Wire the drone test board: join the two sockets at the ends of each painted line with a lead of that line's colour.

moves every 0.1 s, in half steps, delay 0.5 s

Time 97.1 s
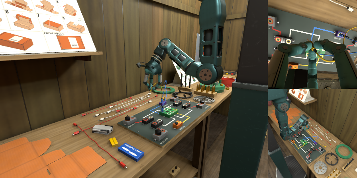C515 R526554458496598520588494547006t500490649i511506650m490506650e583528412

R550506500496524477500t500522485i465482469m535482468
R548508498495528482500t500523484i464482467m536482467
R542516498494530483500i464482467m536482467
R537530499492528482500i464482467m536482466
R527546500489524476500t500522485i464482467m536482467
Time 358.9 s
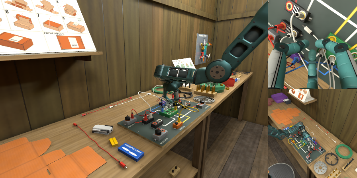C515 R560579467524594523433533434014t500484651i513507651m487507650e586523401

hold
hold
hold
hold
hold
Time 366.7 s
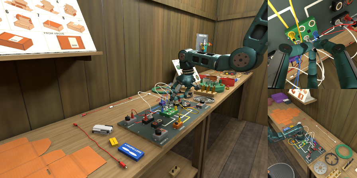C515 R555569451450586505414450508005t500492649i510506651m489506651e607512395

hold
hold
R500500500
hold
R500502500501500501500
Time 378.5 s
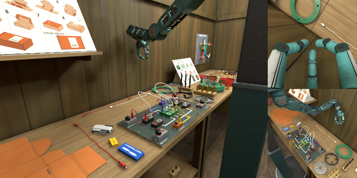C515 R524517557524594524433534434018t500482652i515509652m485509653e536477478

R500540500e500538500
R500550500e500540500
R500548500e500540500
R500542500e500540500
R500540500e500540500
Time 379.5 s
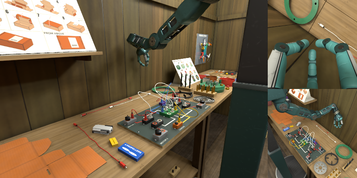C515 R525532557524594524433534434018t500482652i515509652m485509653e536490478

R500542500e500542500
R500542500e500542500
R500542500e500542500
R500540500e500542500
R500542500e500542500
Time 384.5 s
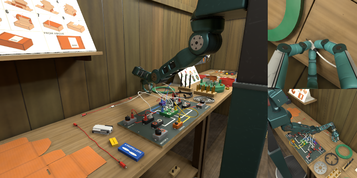C515 R533590561525594522430533437009t500489650i512507652m488507652e540542481

R500500500t500510495i482490489m519489488
Rt500510494i481489488m520488487
R500496500t500511494i480489487m521488486
R500490500t500512493i479488486m522487485e500490500
R500480500i478488485m523487484e500480500
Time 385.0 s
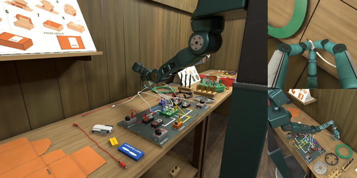C515 R533583561525594522430533437008t500489650i511507651m489506651e540541481

R500472500t500513492i477488484m523486483e500470500
R501464499i476487483m524486482e500464500
R501454499t500514492i475487482m525486481e500458500
R500446500t500515492i474486482m526485481e500454500
R500446500t500515491i474486481m527485480e499454501
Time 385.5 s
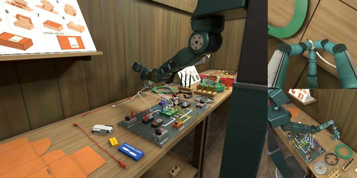C515 R533581561525594522430533437007t500490650i511506651m489506651e540541481

R500452500t500516490i473486479m528484478e499454501
R500454500t500517490i472485479m529484478e500454500
R500456500t500517489i471485477m529484476e500454500
R500454500t500518489i470485477m530483476e500454500
R500456500t500518488i470484475m531483474e500454500
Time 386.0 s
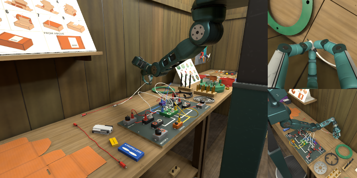C515 R533570561525594522430533437007t500490650i511506651m489506651e540531481

R500458500t500519488i469484475m532483474e500456500
R500456500t500520487i468483473m533482472e500456500
R500456500i467483473e500456500
R500454500t500521486i467483471m534482470e500456500
R500458500i466483471m535481469e500456500
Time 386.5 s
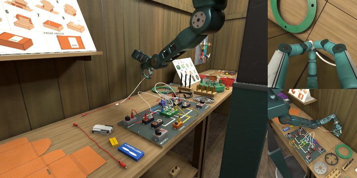C515 R533558561525594522430533437006t500491649i511506651m489506651e540519481

R500456500t500522485i465482469m535481468e500456500
R500458500i465482469m536481467e500456500
R500456500t500523484i464482467m537480466e500456500
R499456499i464482467m537480465e500456500
R499454499i463482467m537480465e500456500
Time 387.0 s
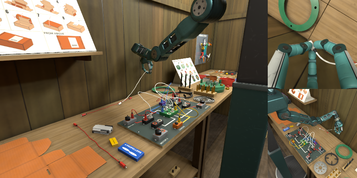C515 R533547561525594522430533437006t500491649i511506651m489506651e540508481

R500456500i463482467m537480465e500456500
R501456499i463482467m537480465e500456500
R501456499i463482467m537480465e500454500
R500454500i463482467m537481465e500452500
R500454500i463482467m537481465e499452501
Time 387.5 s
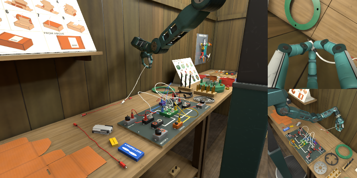C515 R533535561525594522430533437006t500491649i510506650m490506651e540496481

R500454500i463482467m537481465e500454500
R500460500i463482467m537481465e500456500
R500468500i463482467m538481465e500458500
R500478500i463482467m538481465e500470500
R500488500i463483467m538481465
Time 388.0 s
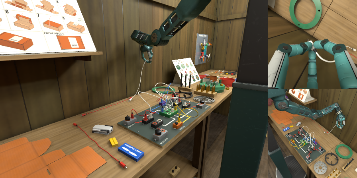C515 R533524561525594522430533437006t500491649i510506650m490506651e540485481

Ri463483467m538481465
Ri463483467m538481465
Ri463483466m538481464
Ri463483466m538481464
Rt500522485i463483466m538481464
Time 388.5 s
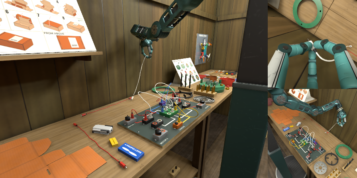C515 R533516561525594522430533437006t500491649i510506650m490506651e540474481

Ri463483466m538481464
Ri463483466m538481464
Ri463483466m538481464 B495500500
Ri463483466m538481464 B482500500
Ri463483466m538481463 B466500500
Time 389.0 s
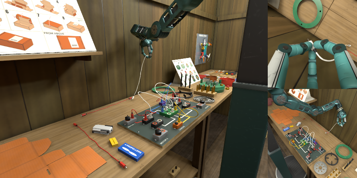C515 R533516561525594522430533437006t500491649i510506650m490506651e540474481

Ri463483466m538481463 B455500500
Ri462483466m538481463 B454500500
Ri462483466m538481463 B464500500
Ri462483466m538481463 B481500500
Ri462483466m539481463
Ri462483466m539481463
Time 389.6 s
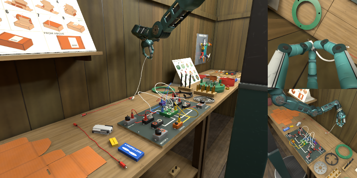C515 R536517558525594521430533436006t500491649i510506650m490506651e544474477

Rt500522486i462483466m539481463
Ri462483466m539481463
Ri462483466m539481463
Ri462483466m539481463
Ri462483466m539481463
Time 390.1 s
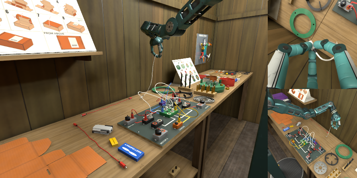C515 R549514545524594522430533437006t500491649i510506650m490506651e555474466

Ri462483466m539481463
Rt500521486i462483466m539481463
Ri462483466m539481463
Ri462483466m539481463
R504496493i462483465m539481462
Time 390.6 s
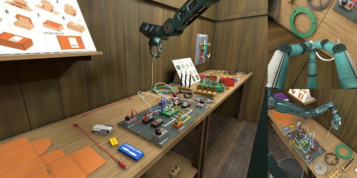C515 R548515546525594522430533437006t500491649i510506650m490506651e554474466

R503502479500508503500i462483465m539481462
R500510465499514507500i462483465m539481462
R499514448503516514500i462483465m539481462
R498514438511514518500i462483465m539481462
R499512436518508522500i462483465m539481462
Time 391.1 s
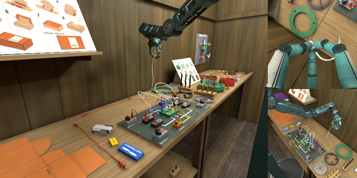C515 R547516546525594522430533437006t500491649i510506650m490506651e555474466

R498510441521502525500i462483465m539481462
R498512441522498526500i462484465m539481461
R495514438522498529500i462484465m540481461
R493516428520496532500i462484465m540481461
R490518417515494533500i462484465m539482462
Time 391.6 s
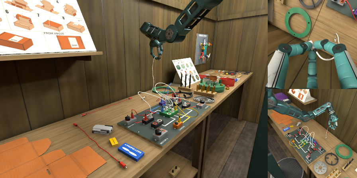C515 R547518537519596523421528445006t500491649i510506650m490506651e557484459

R489518406510494534500i462484465m539482462
R487520399506494532500i462484465m540481461
R489522397500492530500i461484465m540481461
R486524397495490528500t500520487i461484465m540482462
R487522399491492527500i461484465m539482462
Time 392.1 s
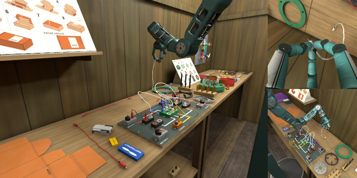C515 R546521521495591541416518449006t500491649i510506650m490506651e567502440

R487522399488492525500i461484465m540482462
R486522400485490522500i461484465m540482461
R485524399482488519500i461484465m540482461
R486522397481488518500i461484465m540482462
R486522397478488515500i461484465m540482462
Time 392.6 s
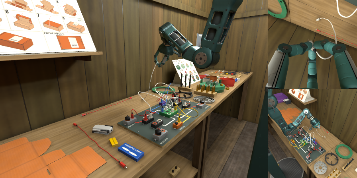C515 R542526495468584543417497444006t500491649i510506650m490506651e581512417

R486522400476488514500i461484465m540482461
R486524400476486511500i461484465m540482461
R486524400473486508500i461484465m540482461
R483524400470486503500i461484465m540482462
R482532404466486499500i461484465m540482462
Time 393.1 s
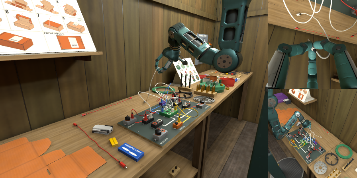C515 R538532468449581530425475440006t500491649i510506650m490506651e595513401

R482544413466488496500i461484465m540482461
R490568434467498491500i461484465m540482461
R495586458470510488500i461484465m540482462
R498596479471516484500i461484465m540482462
R498598493475516483500i461484464m540482461
